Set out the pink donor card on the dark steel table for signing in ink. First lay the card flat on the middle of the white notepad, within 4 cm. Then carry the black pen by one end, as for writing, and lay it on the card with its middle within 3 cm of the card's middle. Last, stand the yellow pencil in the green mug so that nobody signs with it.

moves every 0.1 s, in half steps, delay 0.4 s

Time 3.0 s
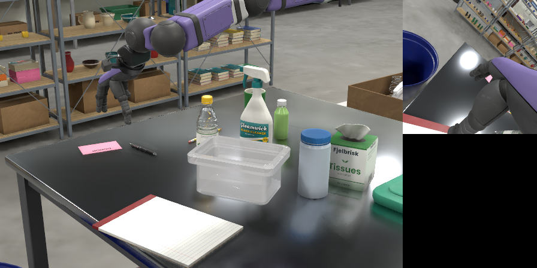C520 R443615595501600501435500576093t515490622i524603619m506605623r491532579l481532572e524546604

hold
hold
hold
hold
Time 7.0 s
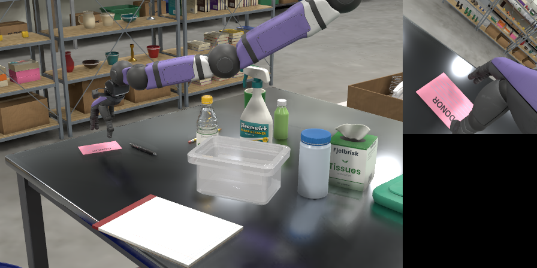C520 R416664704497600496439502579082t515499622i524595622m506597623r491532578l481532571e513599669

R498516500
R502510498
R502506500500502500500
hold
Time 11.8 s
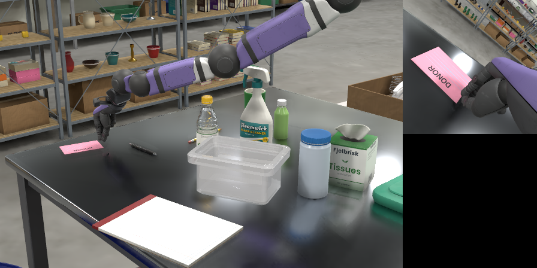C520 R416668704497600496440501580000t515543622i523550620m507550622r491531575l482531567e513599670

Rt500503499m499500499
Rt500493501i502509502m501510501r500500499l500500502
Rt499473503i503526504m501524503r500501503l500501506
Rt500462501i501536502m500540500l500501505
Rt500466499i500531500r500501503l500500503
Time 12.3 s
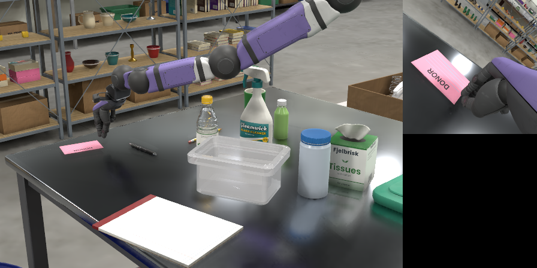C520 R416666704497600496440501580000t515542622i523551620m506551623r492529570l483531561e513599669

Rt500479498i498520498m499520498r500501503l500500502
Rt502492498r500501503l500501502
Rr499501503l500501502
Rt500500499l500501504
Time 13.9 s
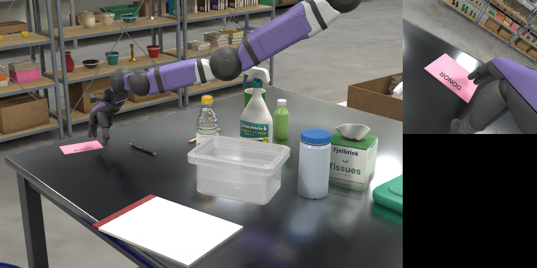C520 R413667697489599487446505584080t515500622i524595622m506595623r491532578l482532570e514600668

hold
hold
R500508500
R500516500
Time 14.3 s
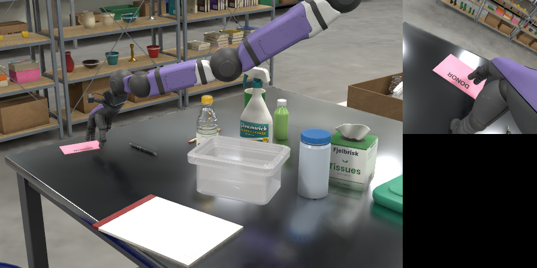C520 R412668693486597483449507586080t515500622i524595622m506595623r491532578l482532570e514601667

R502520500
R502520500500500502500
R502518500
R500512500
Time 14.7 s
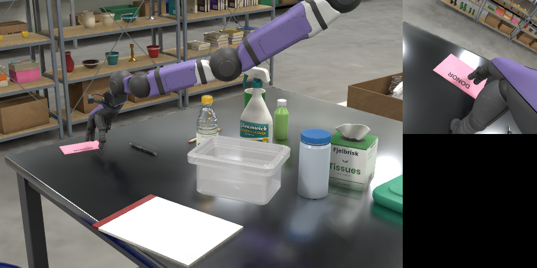C520 R412669693486597483449507586080t515500622i524595622m506595623r491532578l482532570e514600667

hold
R500504500
hold
Rm501501501
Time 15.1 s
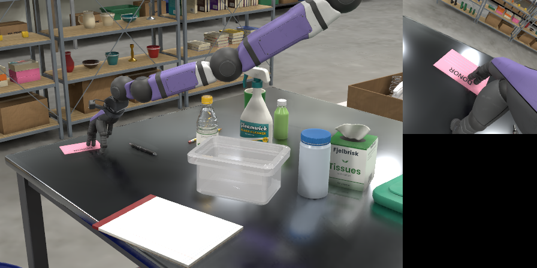C520 R412673693485597483449507586080t515500622i524595622m506595622r491532578l482532570e514601667

R502502498500500498500
R509504491501500494500
R518504485503498490500m500502500
R532504474506498487500
R539504467509500483500m499499500
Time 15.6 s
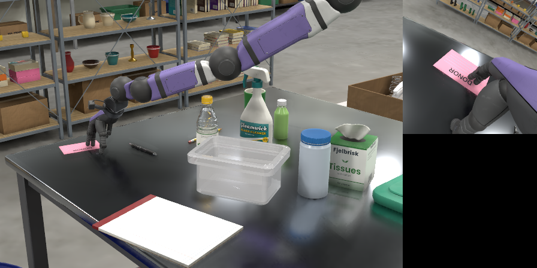C520 R412673693485597483449507586079t515500622i524595622m506594622r491532578l482532570e513600667

R542504464509500481500
R544504464509498481500m499497501
R545506466509498483500m499497501
R544506464508500487500
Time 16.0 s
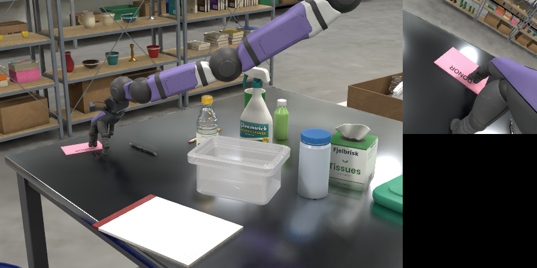C520 R416673691490599486449507586081t515500622i524595622m507597623r491532578l482532570e514601664

R546504464506500489500m499496500
R546504464504500488500m499495500
R545504466m500496500
R545504468501500496500
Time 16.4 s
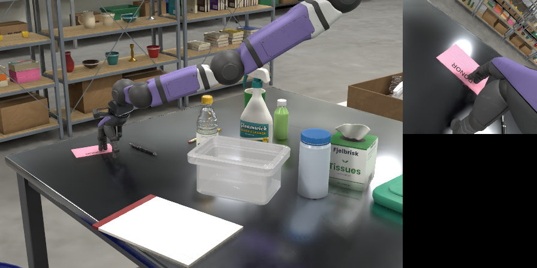C520 R425673684502600494449507586081t515500622i524595622m507598623r491532578l482532570e514601657

R538504475
R527502480
R516494490499500496500
R502484500498500498500
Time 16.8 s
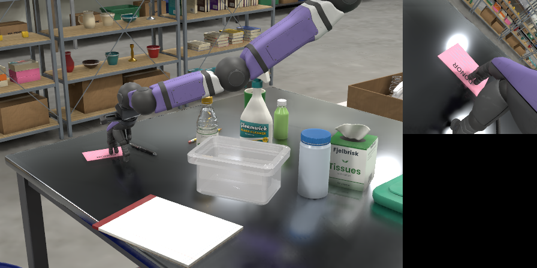C520 R433673677508600497449506586080t515500622i524595622m506595623r491532578l482532570e518605651

R482476515500500502500m501500500
R470474528501502506500m500502500
R458478538501504508500
R455484542501504508500
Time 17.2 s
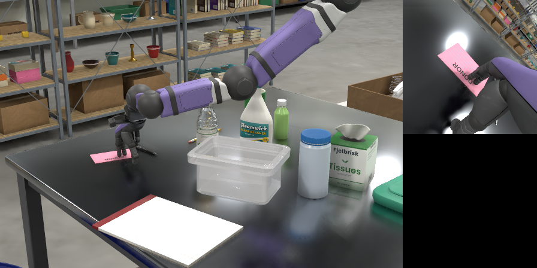C520 R440673672509600498449507586079t515500622i524595622m506594623r491532578l482532570e522609649

R458488538503504508500
R467492530501502508500
R482496515
hold
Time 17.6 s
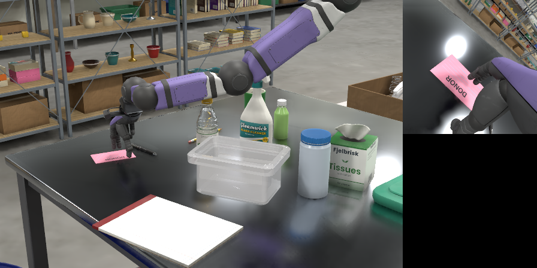C520 R435668676507600498450505586079t515500622i524595622m506594623r491532578l482532570e518605651

hold
R500500500
R500502502502502500500
R500514502502506500500
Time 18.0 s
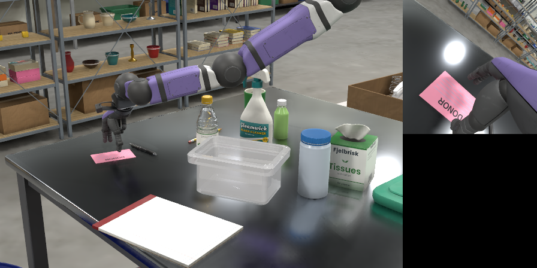C520 R427666684501600498451502587080t515500622i524595622m506595623r491532578l482532570e515601655

R502526502500508500500
R504532503
R502532502500502500500
R500526500
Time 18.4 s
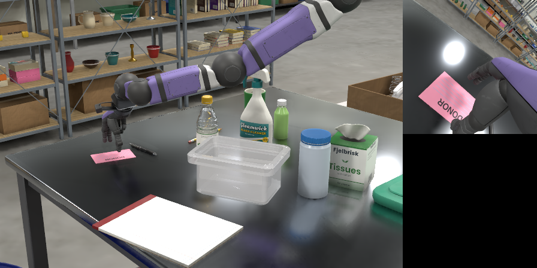C520 R427667684501600499452501588080t515500622i524595622m506595623r491532578l482532570e515601655

R500516500
R500508500
hold
hold
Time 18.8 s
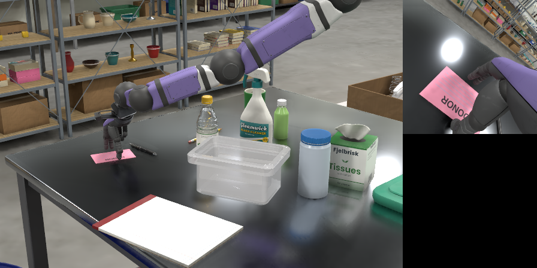C520 R427673685501600499455501589080t515500622i524595622m506595623r491532578l482532570e514599655

R500504500498500500500t500504500i500496501m501496500
Rt500505500i500495501m501495500
Ri500495501
Rt500504500i500495500m500495500
Rt500504500i500495500m500495500
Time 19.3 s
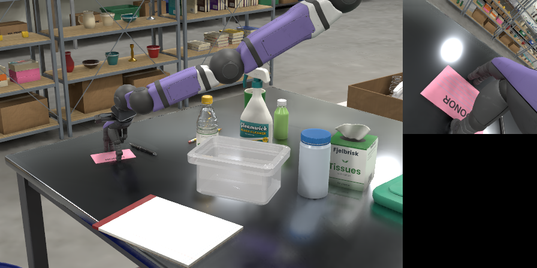C520 R427674685501600500455501590079t515500622i524595622m506594623r491532578l482532570e514599655

Ri500494500m500495500
Rt500504500i500499500m500495500
Rm500495500
Rt500504500m500495500
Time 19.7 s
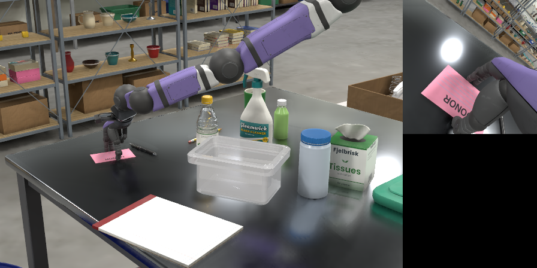C520 R427674685500600499456501590071t515505622i524589623m506592623r491532578l482532570e513599655

Rm500495500
Rt500504500m500495500
Rt500500501i500496500m500499500
Rt500504500i500494500m500498500r500499498
Rt500510500i499491501m500495500r501499496l501500497
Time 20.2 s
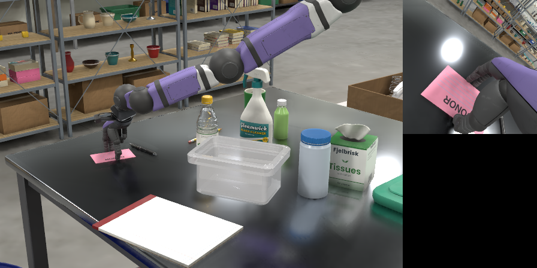C520 R427674685500600499456501590063t515509622i524587623m506587623r491532578l482532570e513599655

R504504499t500513499i499491501m500493500l501499496
R504500499i499493500r500499496
R504496501r500499496l501499496
R502486500r500499496
R500476500r500499496l501500496
R500466498r500499496l501500496
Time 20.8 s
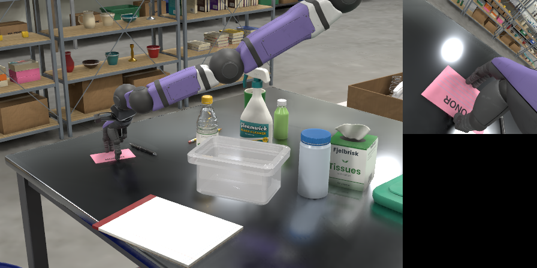C520 R427674685500600499456501590056t515511622i524582623m506583623r492531576l483532567e514599655

R500462500
R500474500r500499496l500500497
hold
Rr500500496l500500498
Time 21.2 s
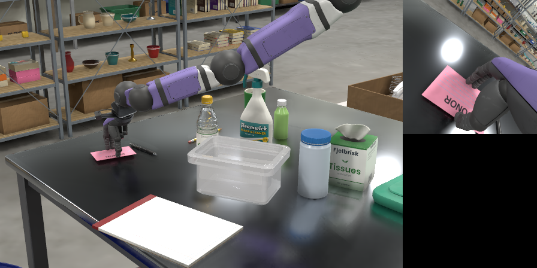C520 R427671685501600499456502590056t514512622i523582623m506583623r492530572l483531562e514600655

hold
R500498500r500500497
R500490500e498492500
R498474500e498474500
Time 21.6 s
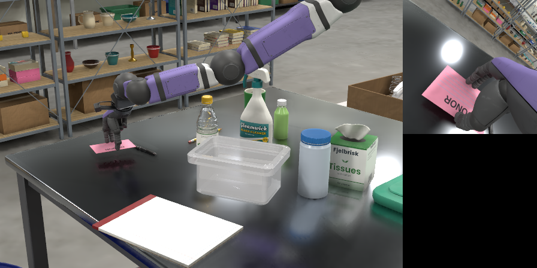C520 R427666684501600498455502589056t514512622i523582623m506583623r492528568l483531558e514600654

R498458500r500501497e498460500
R500448500e500456500
R502448500e500456500
R500454500e500454500
R500464500e500456500
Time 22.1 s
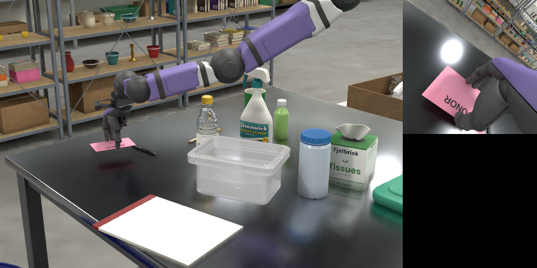C520 R427663684501600499456502590056t514512622i523582623m506583623r492528565l483531556e514597654

R500480500e500470500
hold
hold
hold
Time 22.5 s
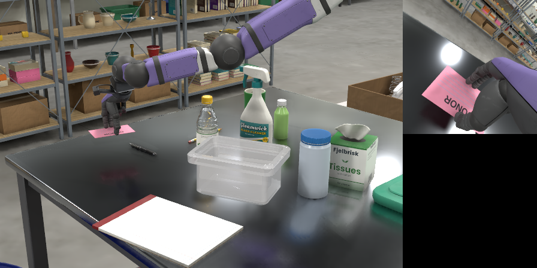C520 R427652684501600499455502590056t514512622i523582623m506583623r492529564l483531556e514588654

hold
R502504472500500502500
R505508442497498504500
R510514417497496506500
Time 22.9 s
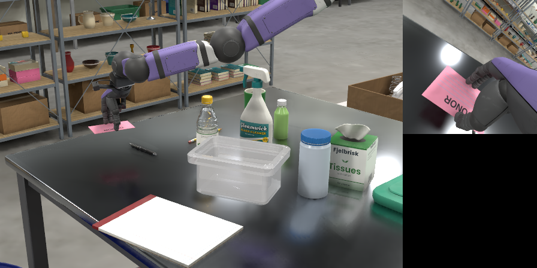C520 R427650684501600499455502590056t514512622i523582623m506583623r492529564l483531556e514584654

R514514407497496506500
R517516397497498506500
R519514398495498507500
R525514401495496507500
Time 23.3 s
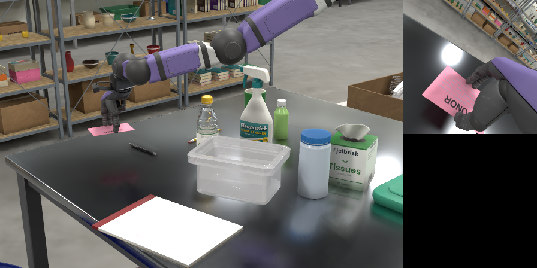C520 R427651680500600498455502590056t514512622i523582623m506583623r492529564l483531556e515585651

R527514401495496507500
R529514401495496507500
R533512402495494507500
R539512403497492508500
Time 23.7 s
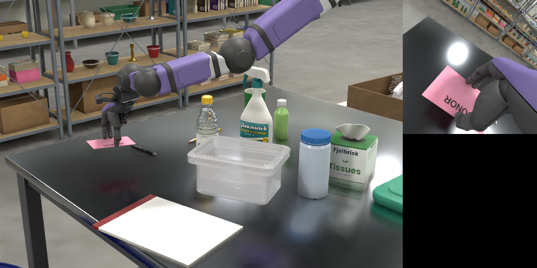C520 R431654657494600495453502588056t514512622i523582623m506583623r492529564l483531556e521589641

R539508403497492508500
R540508405497490508500
R540504405497486508500
R544504405501480504500
